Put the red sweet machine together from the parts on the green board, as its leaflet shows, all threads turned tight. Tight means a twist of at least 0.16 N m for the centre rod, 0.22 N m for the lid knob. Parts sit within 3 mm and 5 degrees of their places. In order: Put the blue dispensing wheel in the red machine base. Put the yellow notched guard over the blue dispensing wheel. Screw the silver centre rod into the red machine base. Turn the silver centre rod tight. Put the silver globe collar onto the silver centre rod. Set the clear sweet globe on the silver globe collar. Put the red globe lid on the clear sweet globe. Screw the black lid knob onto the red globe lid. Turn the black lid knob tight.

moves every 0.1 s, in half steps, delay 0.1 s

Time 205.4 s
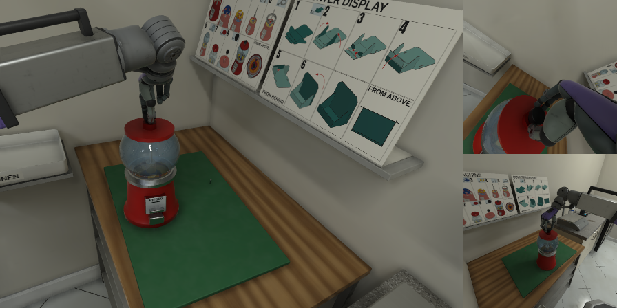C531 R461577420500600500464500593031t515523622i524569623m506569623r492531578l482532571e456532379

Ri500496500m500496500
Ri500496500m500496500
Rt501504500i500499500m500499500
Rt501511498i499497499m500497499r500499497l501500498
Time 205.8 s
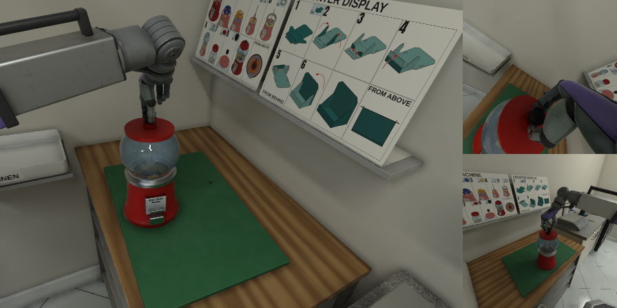C531 R461577420500600500464500593029t515522622i524567623m506566623r492531578l482532570e456532379

Rt502518495i499493498m499493497r500499496l502499496
R500498498500504500500t502519495i499492498m499492497r500499496
R500498498500520500500t502519495i499490498m500490497r500499496l502499496
R500498498500540500500r500499496l501499496
R500498498500560500500r500499496l501499496
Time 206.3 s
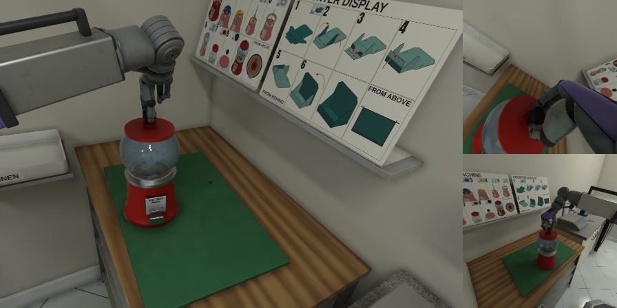C531 R461577420500600500472500596026t515524622i524566623m506566623r492530574l483531565e453532377

R500498498500576500500m499491496r500499496l501499496
R500500498500590500500r500499496l501500497
R500500498500600498500r500499496l501500497
R500500496500606498500r500499496
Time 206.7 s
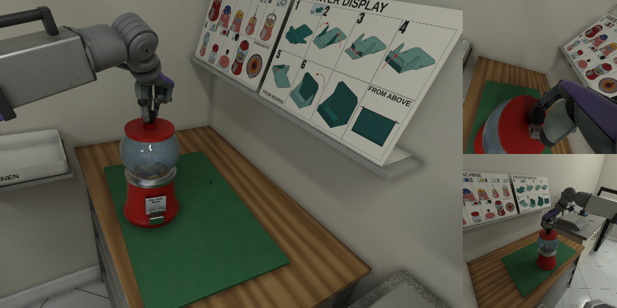C531 R461577420499600500527501596026t514524622i524566623m506566623r492529570l484530560e438532375

R500500496500610498500r500499496l500501498
R500500496500610498500
R500500498500610498500
R500500498500606498500r500501498l500501499
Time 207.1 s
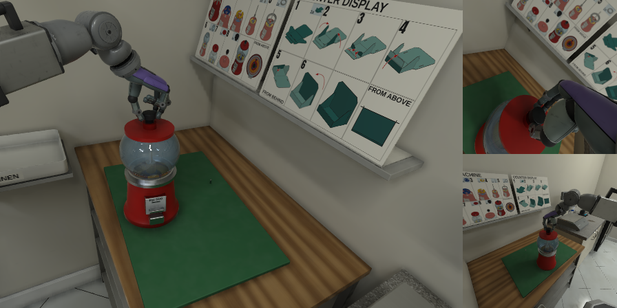C531 R461577420499600500586501551026t514525622i524566623m506566623r492528566l483531558e424532384

R500500496498602500500
R500498496498592500500
R500498498498584500500r499501498
R500500496498576500500
